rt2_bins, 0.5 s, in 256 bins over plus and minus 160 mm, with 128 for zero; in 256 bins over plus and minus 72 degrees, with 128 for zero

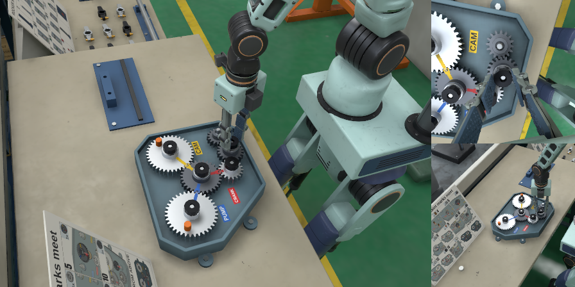R 299 -32 101, 0 0 -100, -91 -41 1, 33. Base. Camera 605 551 828, -27 -60 -75, -94 34 7

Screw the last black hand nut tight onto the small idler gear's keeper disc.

0 128 128 128 128 128 128 221 128 128 128
